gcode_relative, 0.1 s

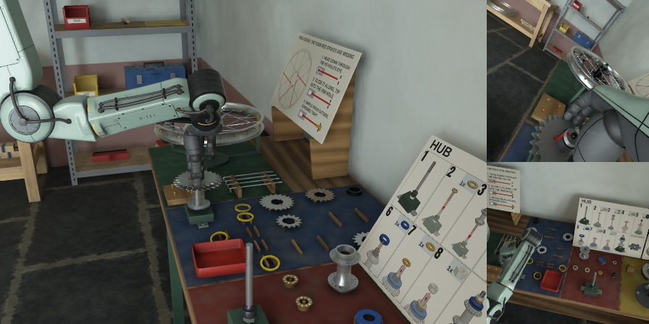R 462 86 124, -3 2 -100, 4 100 1, 80, tips 19 10 149, 31 108 151, 8 110 150, -13 50 72. Base. Camera 402 -979 586, 15 91 -38, 99 -16 -1

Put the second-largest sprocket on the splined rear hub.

G91 G1 X0.0 Y0.0 Z0.0 A0.0 B0.0 C0.0 S102.7
M100 (thumb) 0.0 -1.8 -0.1
M100 (ring) 0.0 0.5 1.1
